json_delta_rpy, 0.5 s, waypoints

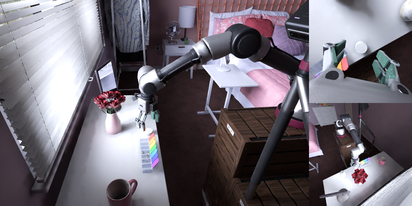R 324 643 72, 0 -1 -100, 64 -76 0, 85. Camera -438 691 667, 84 -9 -53, -10 -100 1

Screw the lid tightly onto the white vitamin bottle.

{"arm": {"position": {"x": 2.6, "y": -1.6, "z": -49.0}, "rotation": {"roll": 0.0, "pitch": 0.0, "yaw": -0.1}, "grip": 0.61}}
